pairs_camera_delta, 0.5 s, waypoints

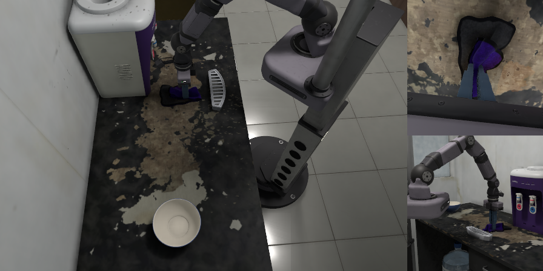R -75 -174 1228, 0 51 86, -8 -86 51, 9. Camera 989, 0 -51 -86

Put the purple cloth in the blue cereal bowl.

position x=+2 y=-11 z=-45 rotation rx=-0.3 ry=+0.3 rz=+0.0 grip=-5
